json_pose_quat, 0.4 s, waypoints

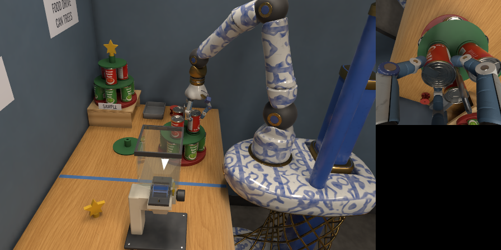R 343 -201 194, 0 0 -100, 100 -1 0, 47, tips 0 -31 146, 27 16 146, -28 15 146. Base. Camera 375 856 797, -1 -85 -53, -100 -2 5
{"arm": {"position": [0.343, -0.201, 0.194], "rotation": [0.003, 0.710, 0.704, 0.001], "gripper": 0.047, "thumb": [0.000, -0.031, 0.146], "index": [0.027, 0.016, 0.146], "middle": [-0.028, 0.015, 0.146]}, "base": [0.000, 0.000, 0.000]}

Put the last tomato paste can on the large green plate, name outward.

{"arm": {"position": [0.342, -0.202, 0.183], "gripper": 0.032, "thumb": [0.000, -0.018, 0.142], "index": [0.011, 0.007, 0.139], "middle": [-0.012, 0.005, 0.139]}}
